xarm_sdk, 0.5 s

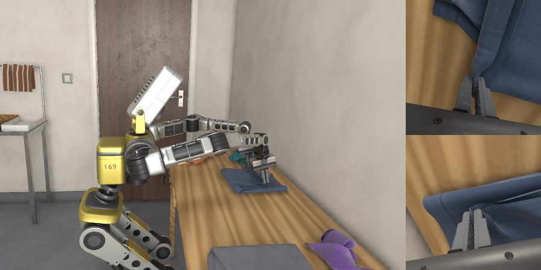R 630 -28 820, 25 3 -97, -97 4 -25, 5. L 636 209 818, 22 0 -98, -98 0 -22, 7. Base. Camera 50 -1293 1363, 20 95 -24, 98 -19 5
right.set_servo_cartesian([630.2, -28.0, 820.4, -165.7, 2.3, -91.6])
right.set_gripper_position(38)
left.set_servo_cartesian([635.8, 209.1, 817.7, -167.6, -0.1, -90.2])
left.set_gripper_position(55)
base.move(0.0, 0.0, 0.0)

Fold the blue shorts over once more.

right.set_servo_cartesian([637.4, -27.7, 811.8, -165.9, 3.9, -91.6])
right.set_gripper_position(0)
left.set_servo_cartesian([643.4, 208.4, 808.5, -167.6, -0.1, -90.2])
left.set_gripper_position(39)
